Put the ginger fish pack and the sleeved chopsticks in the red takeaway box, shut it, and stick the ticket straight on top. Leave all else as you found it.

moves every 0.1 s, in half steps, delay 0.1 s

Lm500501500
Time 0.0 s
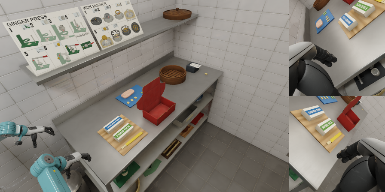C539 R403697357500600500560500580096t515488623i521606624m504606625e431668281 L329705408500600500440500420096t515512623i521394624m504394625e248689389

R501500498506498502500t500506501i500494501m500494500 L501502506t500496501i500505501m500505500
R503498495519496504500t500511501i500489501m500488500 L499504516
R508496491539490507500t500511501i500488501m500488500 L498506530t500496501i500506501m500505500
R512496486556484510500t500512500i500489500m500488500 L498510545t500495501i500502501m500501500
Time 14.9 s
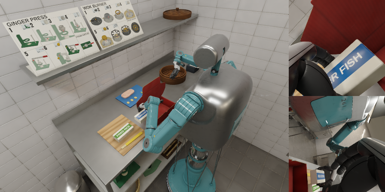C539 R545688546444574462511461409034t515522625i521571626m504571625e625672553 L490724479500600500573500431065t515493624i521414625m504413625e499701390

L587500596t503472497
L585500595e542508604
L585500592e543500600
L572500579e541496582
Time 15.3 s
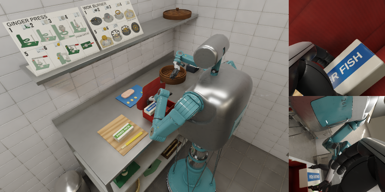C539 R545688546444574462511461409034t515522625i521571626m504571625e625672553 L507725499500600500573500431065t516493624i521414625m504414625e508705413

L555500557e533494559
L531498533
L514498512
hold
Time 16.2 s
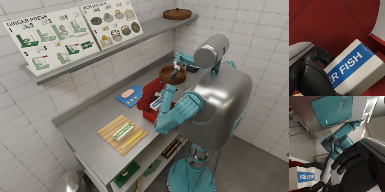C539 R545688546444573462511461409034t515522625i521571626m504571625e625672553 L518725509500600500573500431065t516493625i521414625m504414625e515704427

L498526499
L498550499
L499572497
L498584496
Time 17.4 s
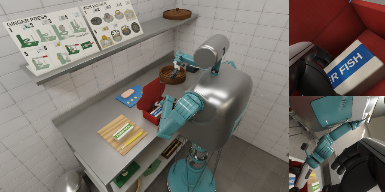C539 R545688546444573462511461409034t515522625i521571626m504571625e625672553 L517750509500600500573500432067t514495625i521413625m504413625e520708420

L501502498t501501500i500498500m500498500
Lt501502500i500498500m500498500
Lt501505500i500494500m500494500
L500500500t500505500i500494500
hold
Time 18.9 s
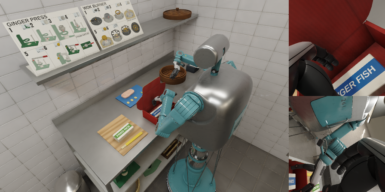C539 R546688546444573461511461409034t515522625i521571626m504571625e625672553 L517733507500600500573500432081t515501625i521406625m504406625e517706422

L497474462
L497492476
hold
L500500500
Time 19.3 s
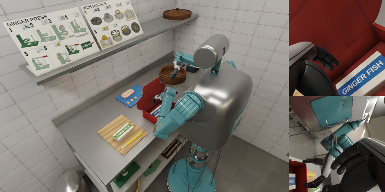C539 R545688546444573462511461409034t515522625i521571626m504571625e625672553 L517725500500600500573500432081t515501625i521406625m504406625e514706419

hold
hold
Li500499500m500501500
Lt500503500i498497500m500514497
Lt500507500i496493500m501539481
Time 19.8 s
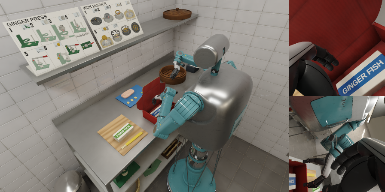C539 R545688546444573462511461409034t515522624i521571626m504571625e625672553 L517725500500600500573500432081t515501625i521405625m504407625e514706419

Lt500509499i495491499m502544463
Lt500508498i496493498m502530458
Lm501513473
Lm500504490
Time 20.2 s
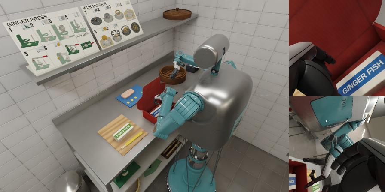C539 R546688546444573462511461409034t515522625i521571626m504571625e625672553 L517725500500600500573500432071t515511623i516396624m506454584e514706419

Lm500501494
hold
hold
hold
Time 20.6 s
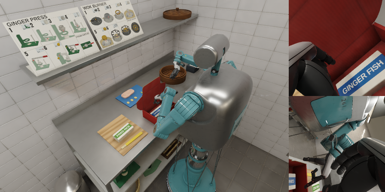C539 R546688546444573462511461409034t515522625i521571626m504571625e625672553 L517725500500600500573500432072t515512623i515397624m506456575e514706419

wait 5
L498500499t500497501i500502501
L491500489t500488502i500507501
L480502476500502500500t501484501i500512501
L465504456t500486497i500512497
L450506439500502500500t500489491i500510491
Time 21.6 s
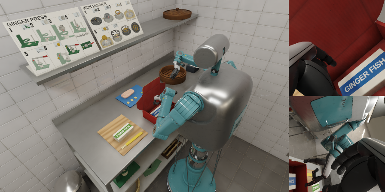C539 R546688547444573461511461409034t515522624i521571626m504571625e625672553 L515725498500600500573500432057t515502625i515405626m506456575e513706417

L441504430500502500500t500488483i500511484
L439504429500504500500t501491486i501511486
L439504429t501489491i502510492e462480411
L439506429500502500500t500497499i500499500
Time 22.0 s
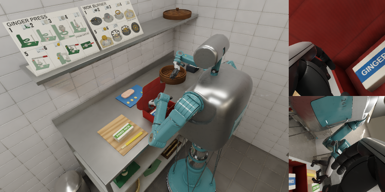C539 R545688546444573461511461409034t515522625i521571626m504571625e625672553 L503726484500600500571500430032t516486610i516422610m506456575e506705400

L438506428500502500500t500493498i500505498m500500498
L439508429t500497499i500505499m500500499
L439512429500502500500t500497499i500501499
L441516430i500502500m500500501
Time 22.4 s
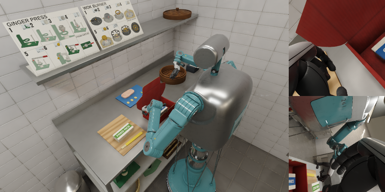C539 R545688546444573461511461409034t515522624i521571626m504571625e625672553 L490727469500600500570500429022t516478606i517428608m506456573e500699381

L442520433t500499499i501505498m500501500
L442524436t501494498i502511496m500500497
L441528438t501500500i500501500m501500500
L443530439500502500500t500501501i499496502m500500501
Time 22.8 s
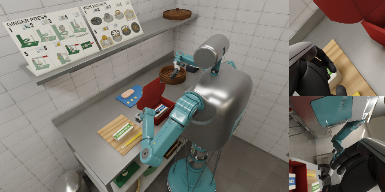C539 R546688546444573461511461409034t515522624i521571626m504571625e625672553 L478731455500600500570500428016t516476605i518433606m506457573e497688364

L443530439t500502501e488440450
L448528442e490446462
L458522455e494462474
L474516470e496476485
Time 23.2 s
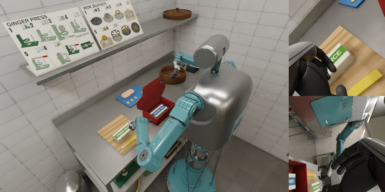C539 R545688546444573461511461409034t515522625i521571626m504571625e625673553 L466738443500600500569500428019t517476606i517430608m506457574e495677354

L486508485
hold
hold
hold
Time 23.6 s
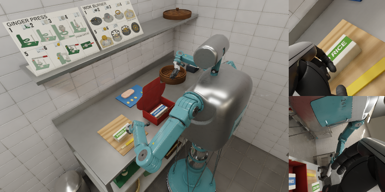C539 R546688546444573462511461409034t515522624i521571626m504571625e625673553 L462740439500600501569500428019t517476606i517430608m506457574e494673351

L500514493
L497532486497498501500
L499550487
L500558493
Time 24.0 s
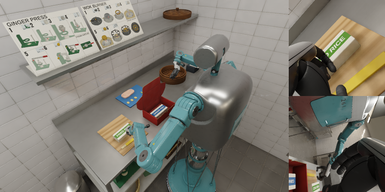C539 R546688546444573462511461409034t515522625i521571626m504571625e625673553 L462744437500600499570500428019t517476606i517429608m506457574e495674351

L499556497
L500546500
L500530500
L500516500
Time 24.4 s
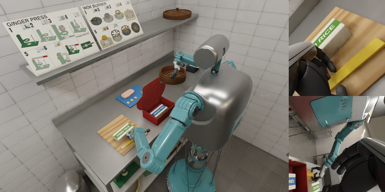C539 R545688546444573462511461409034t515522625i521571626m504571625e625673553 L462755437500600499570500428019t517476606i517430608m506457574e498681353

hold
hold
Lt501495500i501505501
Lt501489500i501510501
L502508497t501489500i501511501
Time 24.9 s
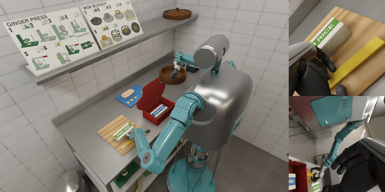C539 R546688546444573462511461409034t515522625i521571626m504571625e625673553 L462755437499600500570500428017t517476606i517431607m506457574e499682354

Li500504501
Lt500504500i500500499
Lt500502498i500502498m500500498
Lt500500498i501505498m500500497
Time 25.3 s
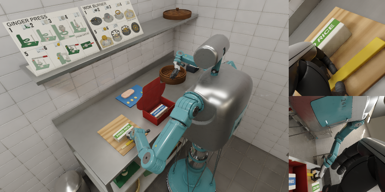C539 R546688546444573462511461409034t515522625i521571626m504571625e625673553 L462755437499600500570500428009t517470607i518436607m506457574e499682354

Lt500498499m500500497
Lt500496500m500500497
Lt500496499i500505499m500500497
Li501506499m500500497
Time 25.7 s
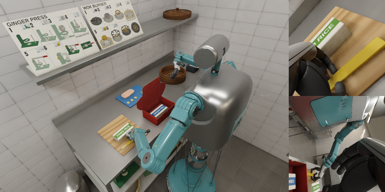C539 R546688546444573461511461409034t515522625i521571626m504571625e625673553 L462755437499600500570500428009t517471606i518437606m506457570e499682354

Lm500500497
hold
L502506497m500500497
L502494497
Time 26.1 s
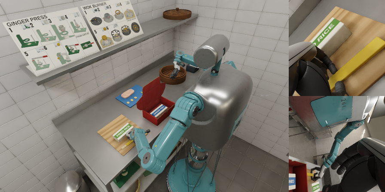C539 R546688546444573462511461409034t515522625i521571626m504571625e625673553 L462755437499600500570501428009t518470606i518437607m506456567e499682354

L501478498
L502448501m500499498
L505424506
L522416525500498500500
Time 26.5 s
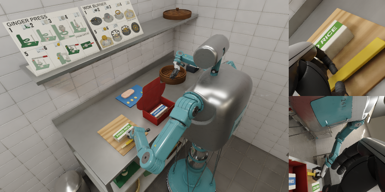C539 R545688546444573461511461409034t515522624i521571626m504571625e625673553 L462750437500600499570500428009t518470606i518437608m506456564e498679352

L540420544500496500500
L560436565500496500500
L570452582500494500500
L576468594
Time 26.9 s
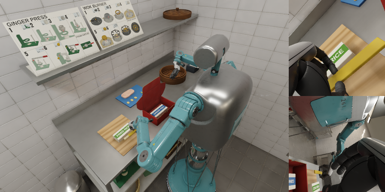C539 R545688546444573462511461409034t515522624i521571626m504571625e625673553 L470734445499600500571500430009t518470606i518437608m506455563e495679355

L576480598
L575492600498498499500e517572616
L574498601e521558621
L572502603
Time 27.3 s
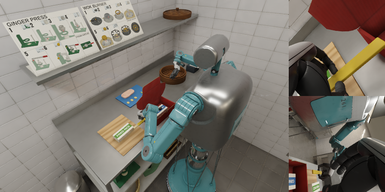C539 R545688546444574462511461409034t515522624i521571626m504571625e625673553 L486729465500600499573500432009t518470606i518437608m506455563e499697377

L574502604
L572504603
L572504603
L572502600
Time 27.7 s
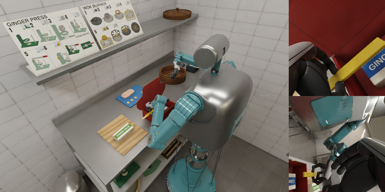C539 R545688546444574462511461409034t515522624i521571626m504571625e625672553 L501730486500600499573499432009t518470606i518437608m506455563e506705402

L568502595e539498595
L552502572
L535502548
L517500524
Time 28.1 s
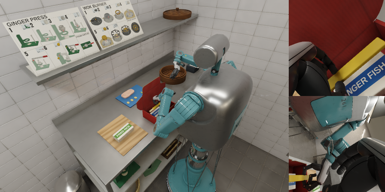C539 R546688547444574462511461409034t515522625i521571626m504571625e625672553 L514730505500600498573499432009t518470606i518437608m506455563e515705422

hold
hold
hold
hold
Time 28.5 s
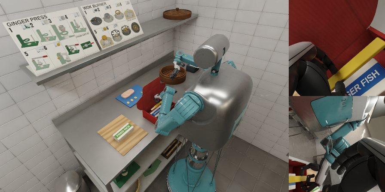C539 R545688546444573462511461409034t515522625i521571626m504571625e625672553 L517730509500600499573499432009t518470606i518437608m506455563e516705425

L500514500
L500532500
L499556497
L499572497i501507497
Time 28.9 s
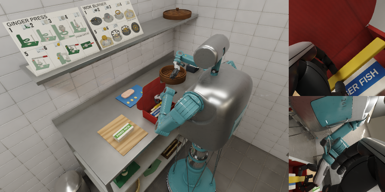C539 R546688546444573462511461409034t515522625i521571626m504571625e625672553 L517733509500600499573499432009t518470606i518437608m506455563e517706424

L498562499
L500542500
L500524500
L500514500t500498499i500505497
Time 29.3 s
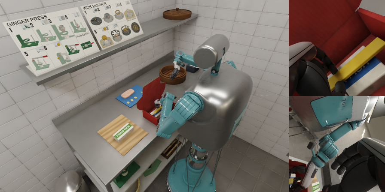C539 R545688546444573462511461409034t515522625i521571626m504571625e625672553 L516745508500600499573499432009t518470606i518437608m506455563e519707421

Lt500499499i500502499
Lt500501500i500499500
hold
L500502500t499502500i500498500
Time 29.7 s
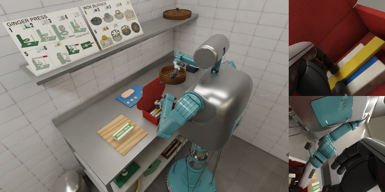C539 R546688546444573462511461409034t515522624i521571626m504571625e625672553 L517747508500600499573499432009t518470606i518437608m506455563e519708420

Lt500503500i500497500
Lt499506500i499493500m500500502
Li499492501m500501506
Li499493501m500500506
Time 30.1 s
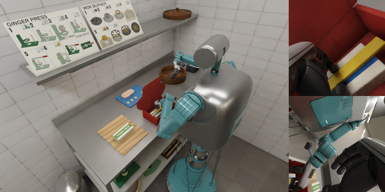C539 R546688546444573462511461409034t515522624i521571626m504571625e625672553 L517747508500600499573499432015t517474606i518434607m506456563e519708420

Li499495501m500500506
Lm500500506
hold
Lt500499500
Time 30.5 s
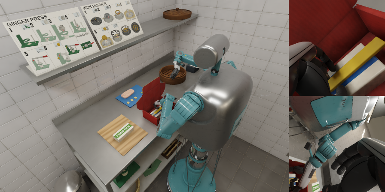C539 R546688546444573462511461409034t515522625i521571626m504571625e625672553 L517747508500600499573500432020t517477606i517428607m506456571e519708420

hold
Li499499501
hold
L500490500t499507500i499492501
L500468500t498513507i497484508e489494505
L499440494t498512508i498487509e484492506
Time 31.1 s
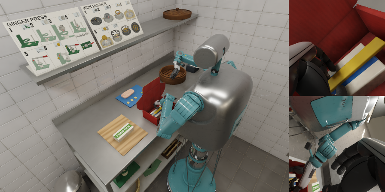C539 R546688546444573462511461409034t515522625i521571626m504571625e625672553 L517746508500600499573499432022t516478607i516426608m506456574e519708420

L499418484t499507506i500495506e482492505
L500424471500500500500t500503503i501502502
L499450458
L499478463t500501501
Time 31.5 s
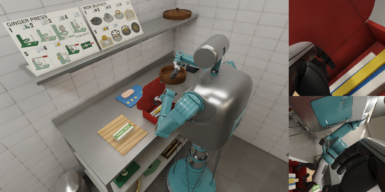C539 R546688546444573461511461409034t515522625i521571626m504571625e625672553 L517732505500600500573500432040t515490615i515414617m506456574e516706421

L499494480
hold
L500500500
hold
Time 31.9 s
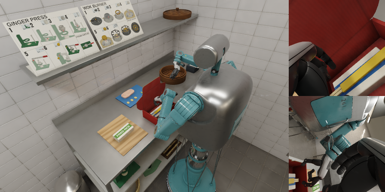C539 R545688546444573461511461409034t515522625i521571626m504571625e625672553 L516729500500600499573500432040t515491616i515415617m506456574e515707418

hold
Lt501502502i500497503m500500505
Lt501508506i502490507m499499521
Lt501515508i504487508m498478542
Lt495517504i505487504m498445543
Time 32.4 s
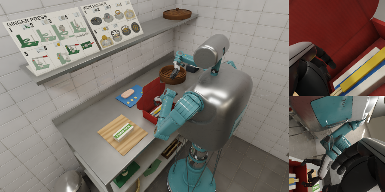C539 R546688546444573462511461409034t515522625i521571626m504571625e625672553 L516729500500600499573500432045t516494618i515410621m506457582e515707418

Lt500511501i504493501m499447527
Lt502506500i503494499m500462507
Lt502503500m500483500
hold
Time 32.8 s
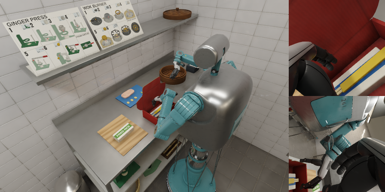C539 R546688546444573462511461409034t515522625i521571626m504571625e625672553 L516729500500600499573500432096t515511623i521396625m504402626e515707418

Li500499500
L498498499502500501500t500498501i500507501m500503500
L490490493512504503500t500492501i500513501m500509500
L481478485527508506500t500488501i500512501m500512500
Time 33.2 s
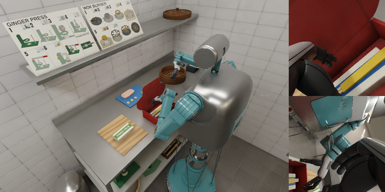C539 R546688546444573462511461409034t515522624i521571626m504571625e625672553 L516729500500600500573500432096t516512623i521396625m504395625e515707418

L463460472546512514500t500487501i500507499m500512500
L449446460560518522500i500508499m500512500
L443436456562526533500i500510500m500512500e444466345
L442434458555534543500t499497498i500511500m500512500
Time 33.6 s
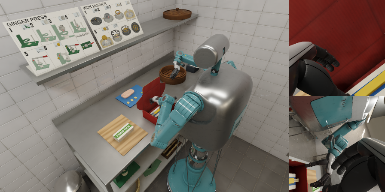C539 R546688546444573461511461409034t515522624i521571626m504571625e625672553 L509721496491595529566528430072t516497626i521411626m504410625e508707398

L447440464544542552500t499493499i500512500m500512500
L451448469533546559500t500490500i500511500m500511500
L457454475521548561500t500489500i500506500m500505500
L458460481514552561500t500489500i500503500m500503500
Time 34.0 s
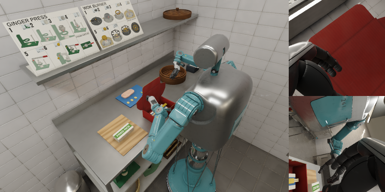C539 R546688546444573461511461409034t515522625i521571626m504571625e625673553 L497707490475574563529568432050t515490624i521426626m504426626e498694372

L460466484509554562500t500498499i500503499m500502499
L463470487503556560500t501487498i499511498m500506499
L465474491500558556500t500497500i499500500m500501500
L465476495497560554500t500493500i500502500m500501500
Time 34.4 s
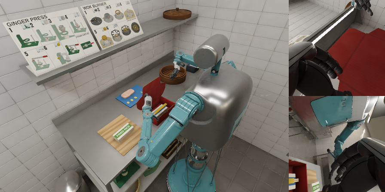C539 R545688546444573461511461409034t515522625i521571626m504571625e625673553 L489699487473557578471572437034t515480624i521432625m504430625e492682363

R492504502 L466480501493562549500t499502501i501495501m500497501
R481508504 L467482506491566542500m500498500e455488566
R465516505 L469488513486570534500t500502500
R451520508500498500500 L474494521479572527500t500501500
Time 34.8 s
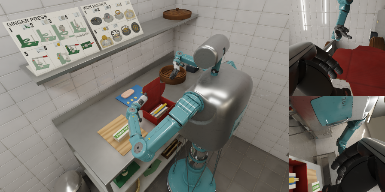C539 R544688547444573461511461409034t515522624i521571626m504571625e623673553 L482695487490553585424551460032t515477624i521430625m504429625e486680370

R446524509 L476498527471572514500
R447522507 L479502531464568502500
R459518506 L486500527468552497500
R473510504 L495500518476534496500
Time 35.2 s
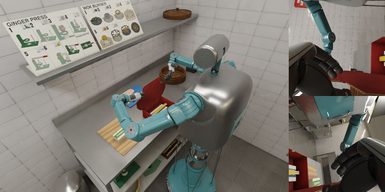C539 R533693548445573460512460409034t515522625i521571626m504571625e611672552 L477695491524567570407537496034t515478624i521429625m504429625e476675398

R488506499 L500502507485516497500
hold
R500500500 L502500501
hold
